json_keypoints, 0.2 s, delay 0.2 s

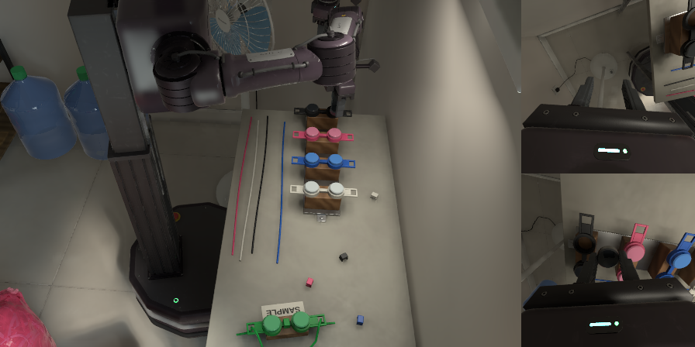R 490 28 125, 0 -1 -100, 5 -100 1, 35. L 502 292 195, 0 0 -100, -55 -83 0, 47. Base. Camera 133 -992 1057, 8 65 -76, 99 -13 -1
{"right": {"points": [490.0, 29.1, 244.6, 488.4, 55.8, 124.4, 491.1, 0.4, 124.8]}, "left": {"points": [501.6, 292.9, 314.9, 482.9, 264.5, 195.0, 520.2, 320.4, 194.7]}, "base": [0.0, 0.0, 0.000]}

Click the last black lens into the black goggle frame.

{"right": {"points": [496.5, 76.5, 216.6, 495.5, 98.7, 96.5, 497.8, 53.2, 96.7]}, "left": {"points": [501.7, 293.2, 314.9, 483.0, 264.7, 195.0, 520.3, 320.6, 194.7]}}
